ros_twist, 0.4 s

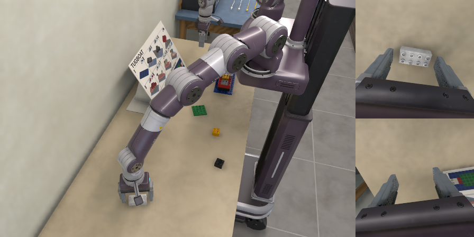R 351 -365 133, -1 1 -100, 0 100 1, 72. L 378 581 31, 0 -1 -100, 94 35 -1, 86. Base. Camera 115 1048 954, 18 -68 -71, -96 -27 2

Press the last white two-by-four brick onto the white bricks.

right_twist: {linear: {x: 0.000, y: 0.000, z: 0.000}, angular: {x: 0.00, y: 0.00, z: 0.00}}
right_gripper: {position: 0.072}
left_twist: {linear: {x: 0.000, y: -0.001, z: -0.022}, angular: {x: 0.01, y: -0.01, z: 0.02}}
left_gripper: {position: 0.056}
cmd_vel: {linear: {x: 0.000, y: 0.000}, angular: {z: 0.000}}
